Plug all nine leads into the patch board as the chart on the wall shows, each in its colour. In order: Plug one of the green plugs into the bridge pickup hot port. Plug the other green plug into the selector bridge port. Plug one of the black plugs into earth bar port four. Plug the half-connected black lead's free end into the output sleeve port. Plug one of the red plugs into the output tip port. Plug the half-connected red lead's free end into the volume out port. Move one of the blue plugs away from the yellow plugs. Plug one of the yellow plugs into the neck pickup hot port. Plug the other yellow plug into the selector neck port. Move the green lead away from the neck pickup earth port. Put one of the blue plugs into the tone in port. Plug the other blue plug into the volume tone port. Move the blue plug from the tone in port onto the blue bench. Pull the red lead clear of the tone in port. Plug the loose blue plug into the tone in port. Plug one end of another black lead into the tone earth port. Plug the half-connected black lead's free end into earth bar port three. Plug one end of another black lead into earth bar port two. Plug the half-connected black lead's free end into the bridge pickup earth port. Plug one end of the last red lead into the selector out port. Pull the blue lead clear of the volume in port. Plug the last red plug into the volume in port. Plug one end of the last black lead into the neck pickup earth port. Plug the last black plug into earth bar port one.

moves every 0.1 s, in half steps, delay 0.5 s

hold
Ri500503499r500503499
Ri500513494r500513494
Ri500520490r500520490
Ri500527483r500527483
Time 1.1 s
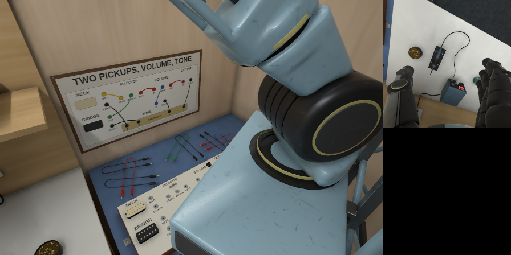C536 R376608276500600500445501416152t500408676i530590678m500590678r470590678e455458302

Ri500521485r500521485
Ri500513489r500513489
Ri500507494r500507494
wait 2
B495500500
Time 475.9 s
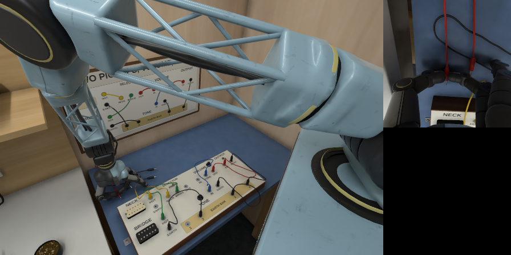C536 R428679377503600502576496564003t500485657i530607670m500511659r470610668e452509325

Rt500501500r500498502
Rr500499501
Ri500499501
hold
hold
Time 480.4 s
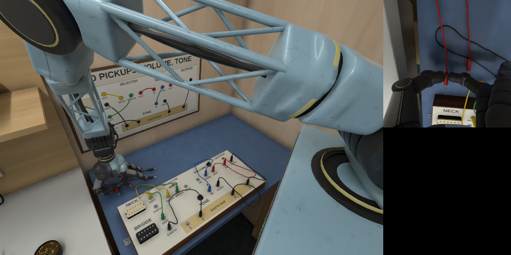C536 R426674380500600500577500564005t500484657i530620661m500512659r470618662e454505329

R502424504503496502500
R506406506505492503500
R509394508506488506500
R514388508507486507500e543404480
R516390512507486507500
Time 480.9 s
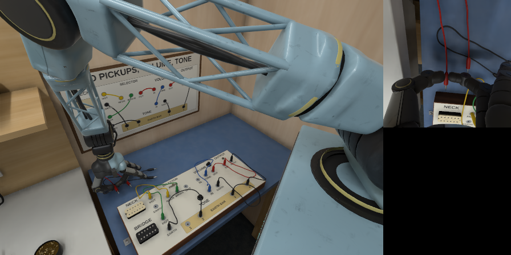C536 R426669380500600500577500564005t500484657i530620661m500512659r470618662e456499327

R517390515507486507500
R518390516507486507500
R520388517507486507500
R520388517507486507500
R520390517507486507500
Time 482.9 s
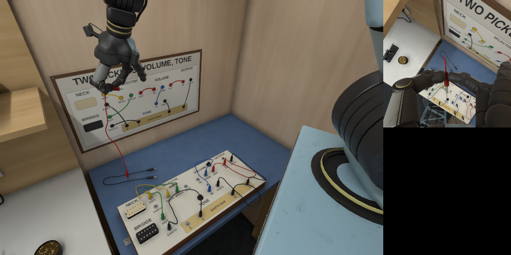C536 R441567393465593515539500592003t500484658i530618663m500511660r470616664e521426318

R517500515502494504500i500496503m500488493r500498502
R531500526504488509500
R543500534504486512500t500509495i500499501m500487492r500500499
R544500535504486512500i500498501m500486492e536492537
R539500532503486511500i500499501m500485491r500499500
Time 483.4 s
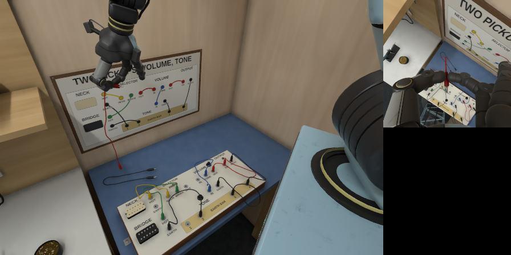C536 R441566393465592515539500592003t500485658i530618663m500511660r470614666e522426318

R541500533503486511500t500510495r500496503
R554500545503486511500t500510494i500498501m500484490r500495504
R568500557503488511500t500511494i500501499m500483490r500496503
R575502561503486511500i500501499m500482489r500497502
R577502562502486513500t500511493i500497502m500482488
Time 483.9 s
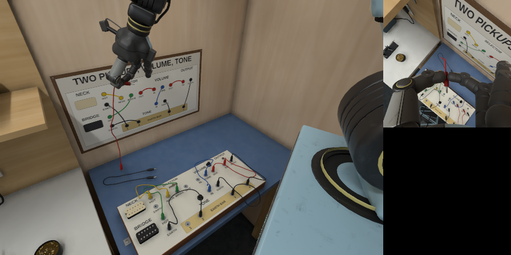C536 R449567401456589513529500596002t500485658i530613666m500511660r470613666e530424327

R577500565500486512500
R578500567500486512500t500512492i500496503m500480487r500498501
R577502565501486510500i500497502
R577504565501486510500t500513492m500479486r500497501
R579502566500486512500
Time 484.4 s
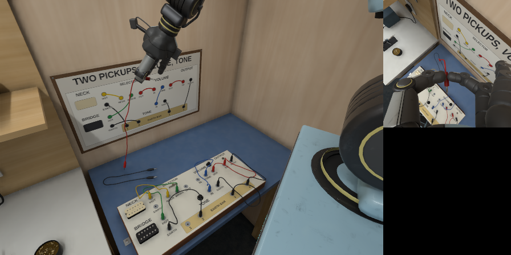C536 R464567413446584509517500599002t500485658i530614666m500511660r470608670e538424338

R579502566500486512500t500514491i500498501m500478485r500497501
R577502565500486512500e513532567
R576502564500486512500t500515490i500497501m500477483r500498501e513536570
R563502554499486513500i500497502m500476483r500498501
R549500542499486513500i500496502m500475482r500498502
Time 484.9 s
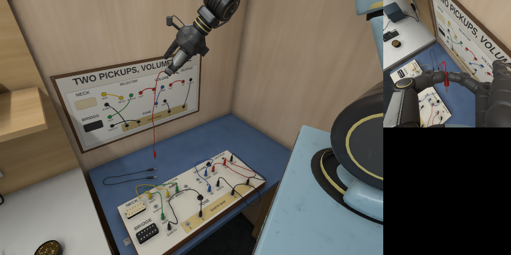C536 R484567430437578502504500600002t500485658i530608670m500511660r470604672e542428353

R540500534499486513500t500516490i500495502r500497502
R538504530498486511500
R538518533498486511500t500517489i500496502m500474481r500497501
R537536532497486512500m500473480
R525558520497486512500t500518488i500497502m500471479r500498501
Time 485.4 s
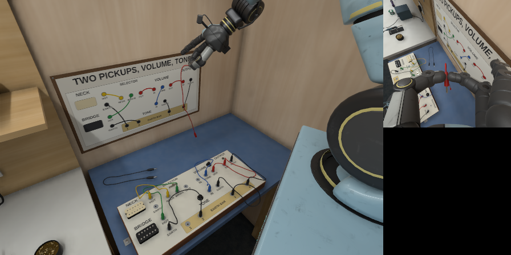C536 R502567446429570493491500600002t500485658i530604672m500511660r470601673e546437370

R508574503497488512500
R493584484497488512500e499562563
R490588470497486512500i500498501m500471478r500498501
R486584451496486510500
R484576436496488510500
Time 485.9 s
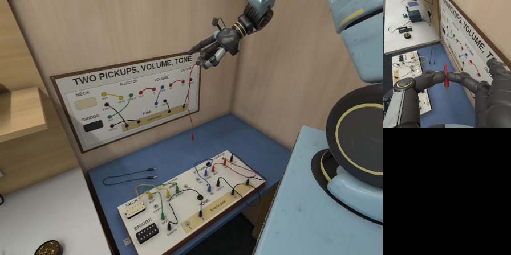C536 R512572454424563482478500597001t500486658i530598675m500511660r470597675e551449386

R478564418496486510500
R475558407495486511500e489532521
R474554406495486511500e484532518
R474556406495486508500
R473554403495484508500
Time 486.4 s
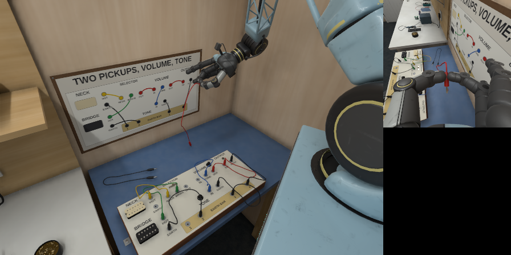C536 R510593446421554471466500594001t500486658i530596676m500510661r470595676e550463400

R473556403494484510500
R474556406494486510500
R473558408494486510500e476554527
R476562410495486508500
R476568414496488507500
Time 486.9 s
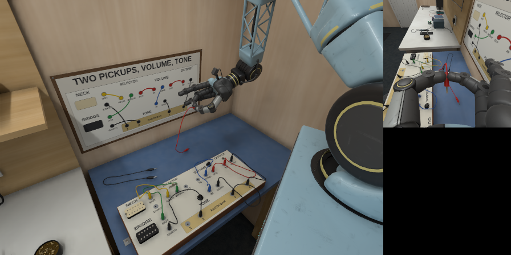C536 R504608422421545459454500589001t500486658i530595676m500510661r470595676e547472405

R479576421
R481582429497498501500e475574525
R483588440
R487594449
R492588464
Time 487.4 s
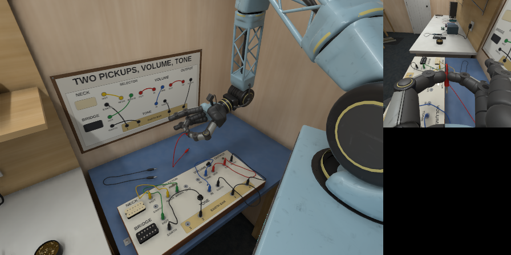C536 R497623397423535447443500582001t500486658i530595676m500510661r470595676e542487413

R494580475e488576516
R495564485
R498550492
R501528498
hold
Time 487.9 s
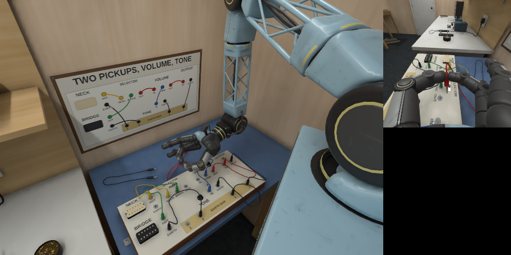C536 R493646381423533445442501581001t500486658i530595676m500510661r470595676e539510420

hold
hold
hold
R505510496
R508520491
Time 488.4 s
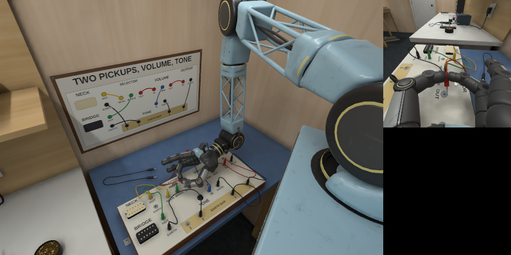C536 R492659378423533445442500581001t500486658i530595676m500510661r470595676e538520422

R505520492
R499516494t500519487i500499500
R497512498
R498508499
R498506499
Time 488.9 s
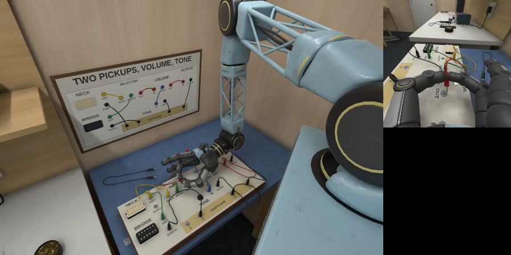C536 R493660378424534445442500581001t500486658i530595676m500510661r470595676e538522422

hold
hold
hold
hold
R497506498
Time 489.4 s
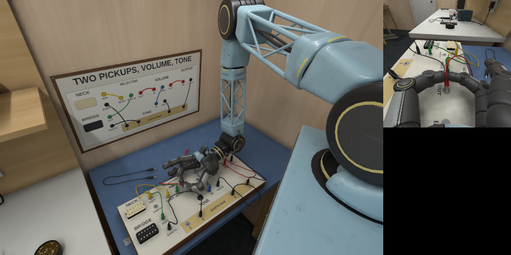C536 R493663377424536446442500581001t500486658i530594676m500510661r470595676e537523422

hold
hold
R498504496496498507500
hold
hold
hold
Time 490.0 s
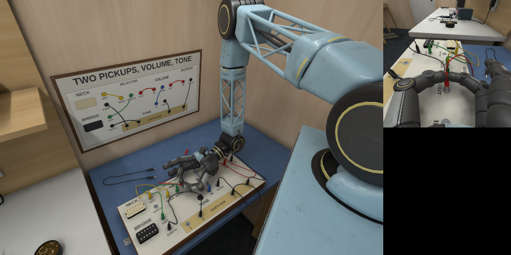C536 R493664377424537446442500582001t500486658i530594676m500510661r470595676e537522422

R502500504
R508498510496500507500
R511498512499500502500
R511498512503500495500e493486496
R511498512509500489500e479470489
R511502509512500484500e478460486
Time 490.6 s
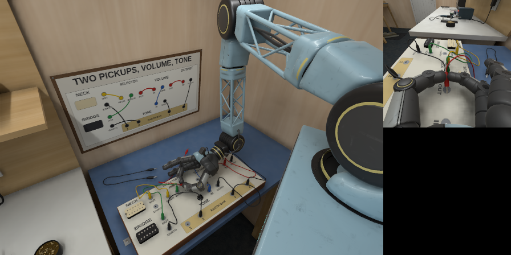C536 R493664377425538446441500581001t500486658i530594676m500510661r470595676e537522422

R506502506512500484500e475458484
R502502501510500485500e475466484
R498502499506500490500
hold
hold
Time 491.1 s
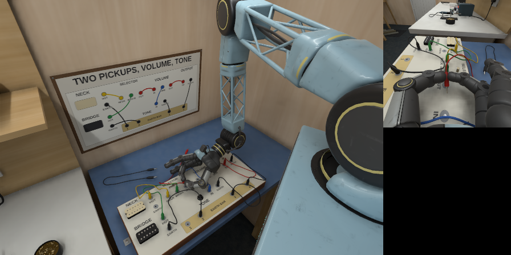C536 R496663380427545448441500581001t500486658i530594676m500510661r470595676e534516420

hold
R499484502510500487500
R499472506519500474500
R500472512523500467500
R503488518523500467500
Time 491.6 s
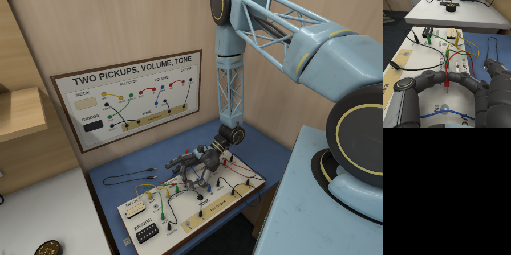C536 R496664380432554451442500581001t500486658i530594676m500510661r470595676e531512418

R505498526523498467500
R504504528523498467500
R502510527523500467500e433460442
R501514529524500465500
R502516527526500466500
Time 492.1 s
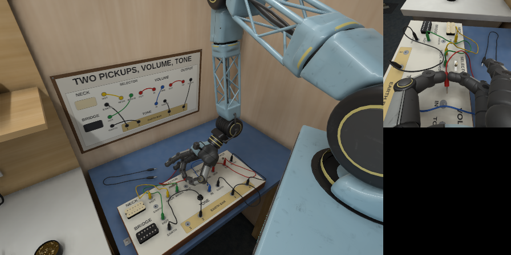C536 R497660382442571459442500581001t500486658i530594676m500510661r470595676e522495409

R502516523526500466500
R503512514524500465500
R499508509524498465500
R498512503523498467500
R497516498525500468500
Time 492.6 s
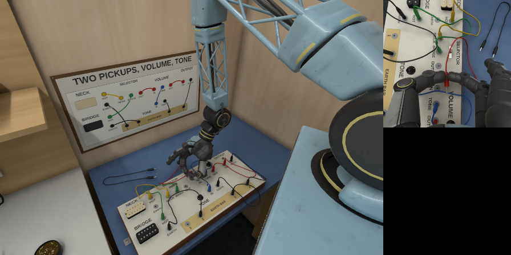C536 R498663391466591475442500581001t500486658i530594676m500510661r470595676e506486395

R498516496526500466500
R496514495524500465500
R495512497524500465500
R498510499523498467500
R498508499515498479500
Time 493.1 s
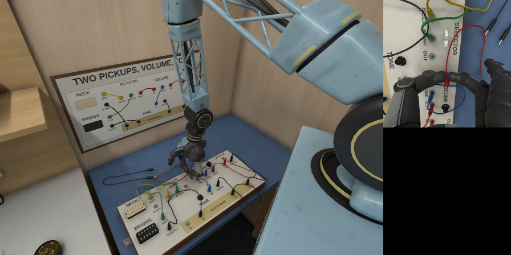C536 R499667394493600494442500581001t500486658i530594676m500510661r470595676e489484378

R498506499
R500506500
hold
hold
hold
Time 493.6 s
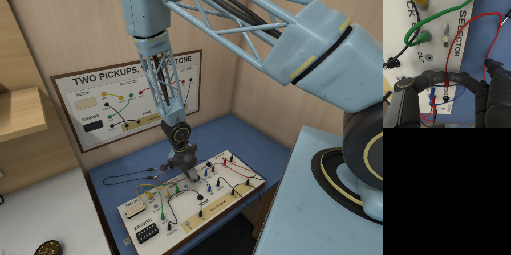C536 R499669394521597514442500581001t500486658i530594676m500511661r470595676e475489364

hold
hold
hold
hold
hold
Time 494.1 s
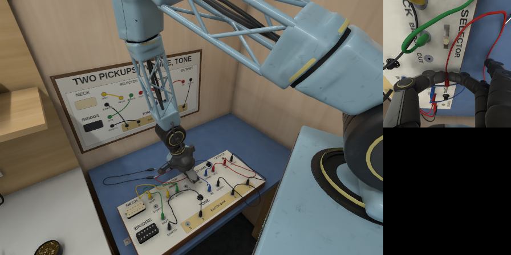C536 R499669394522596516442500581001t500486658i530594676m500510661r470595676e474489363

hold
hold
hold
hold
R498504499499500502500t500518488m500472480
